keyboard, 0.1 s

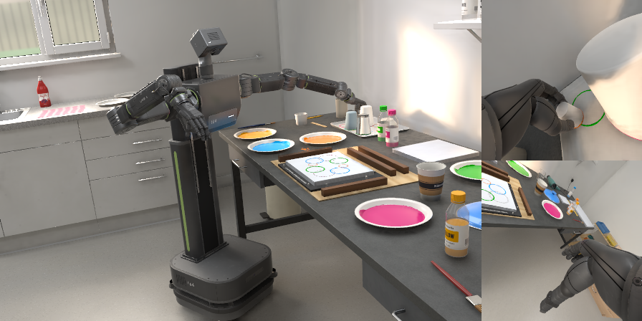R -187 393 1636, 0 100 0, 76 0 -65, 81, tips 13 -10 103, 18 89 104, 3 90 105, -11 90 102, -24 88 86. L 612 609 2644, 14 99 7, -90 16 -40, 25, tips 13 -19 105, 19 -57 106, 6 -55 106, -8 -36 47, -18 -35 43. Base. Camera 645, -3 29 96, 100 9 0

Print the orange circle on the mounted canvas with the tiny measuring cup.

L> r1 z2 index 0 -1 0 middle 0 -1 0
